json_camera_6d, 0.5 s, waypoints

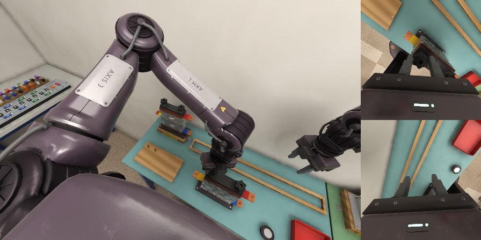R 450 169 525, 0 63 77, 2 77 -63, 52. L 128 198 538, 0 63 77, 100 -7 6, 38. Base. Camera 779, 0 -64 -77
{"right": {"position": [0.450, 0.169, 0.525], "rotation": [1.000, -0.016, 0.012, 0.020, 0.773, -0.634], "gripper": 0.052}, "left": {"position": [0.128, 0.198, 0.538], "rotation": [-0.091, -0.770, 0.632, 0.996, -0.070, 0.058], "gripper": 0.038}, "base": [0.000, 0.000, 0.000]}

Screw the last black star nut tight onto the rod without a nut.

{"right": {"position": [0.450, 0.169, 0.525], "rotation": [1.000, -0.016, 0.012, 0.020, 0.773, -0.634], "gripper": 0.052}, "left": {"position": [0.126, 0.200, 0.536], "rotation": [0.846, -0.411, 0.338, 0.532, 0.651, -0.541], "gripper": 0.000}, "base": [0.000, 0.000, 0.000]}
